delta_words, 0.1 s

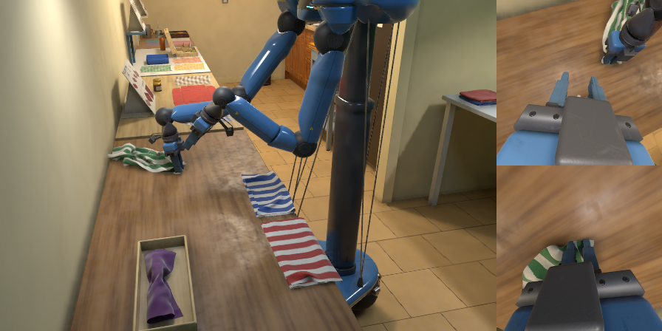R -299 723 1539, 16 99 -4, -14 -1 -99, 18. L -219 549 1382, -59 79 19, 31 0 95, 40. Base. Camera 1540, -1 42 91, 100 2 0

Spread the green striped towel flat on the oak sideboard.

R right 2 down 4 away 2 tipaway 1 close 2 L left 1
